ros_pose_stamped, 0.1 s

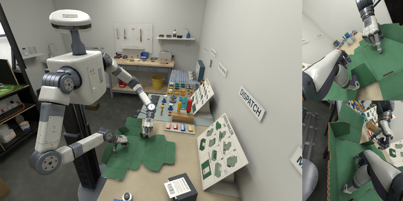R 260 -45 13, 5 1 -100, 58 81 3, 73, tips 17 -14 121, 16 103 124, 6 44 75, -10 40 66, -22 39 60. L 410 52 59, -1 -39 -92, 2 92 -39, 29, tips 16 -16 107, 16 -77 108, 6 -44 74, -10 -40 66, -21 -39 60. Base. Camera 592 -765 812, -15 87 -47, 98 17 1
right_pose: {position: {x: 0.2603, y: -0.0447, z: 0.0129}, orientation: {x: 0.305, y: 0.952, z: 0.011, w: 0.022}}
right_gripper: {position: 0.0726}
right_thumb: {thumb_x: 0.0166, thumb_y: -0.0139, thumb_z: 0.1215}
right_index: {index_x: 0.0160, index_y: 0.1034, index_z: 0.1244}
right_middle: {middle_x: 0.0060, middle_y: 0.0439, middle_z: 0.0747}
right_ring: {ring_x: -0.0099, ring_y: 0.0402, ring_z: 0.0661}
right_little: {little_x: -0.0216, little_y: 0.0388, little_z: 0.0599}
left_pose: {position: {x: 0.4102, y: 0.0521, z: 0.0590}, orientation: {x: -0.010, y: -0.979, z: 0.202, w: 0.003}}
left_gripper: {position: 0.0294}
left_thumb: {thumb_x: 0.0160, thumb_y: -0.0163, thumb_z: 0.1068}
left_index: {index_x: 0.0161, index_y: -0.0775, index_z: 0.1076}
left_middle: {middle_x: 0.0064, middle_y: -0.0438, middle_z: 0.0739}
left_ring: {ring_x: -0.0097, ring_y: -0.0399, ring_z: 0.0661}
left_little: {little_x: -0.0213, little_y: -0.0389, little_z: 0.0598}
base: {forward: 0.0000, left: 0.0000, turn_left: 0.000}

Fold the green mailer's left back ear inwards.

right_pose: {position: {x: 0.2589, y: -0.0485, z: 0.0009}, orientation: {x: 0.305, y: 0.952, z: -0.002, w: 0.003}}
right_gripper: {position: 0.0574}
right_thumb: {thumb_x: 0.0182, thumb_y: -0.0085, thumb_z: 0.1227}
right_index: {index_x: 0.0170, index_y: 0.0910, index_z: 0.1275}
right_middle: {middle_x: 0.0060, middle_y: 0.0439, middle_z: 0.0746}
right_ring: {ring_x: -0.0100, ring_y: 0.0397, ring_z: 0.0662}
right_little: {little_x: -0.0215, little_y: 0.0388, little_z: 0.0602}
left_pose: {position: {x: 0.4108, y: 0.0197, z: 0.0386}, orientation: {x: -0.010, y: -0.985, z: 0.174, w: 0.001}}
left_gripper: {position: 0.0289}
left_thumb: {thumb_x: 0.0164, thumb_y: -0.0169, thumb_z: 0.1064}
left_middle: {middle_x: 0.0064, middle_y: -0.0438, middle_z: 0.0746}
left_ring: {ring_x: -0.0098, ring_y: -0.0399, ring_z: 0.0662}
left_little: {little_x: -0.0205, little_y: -0.0389, little_z: 0.0590}
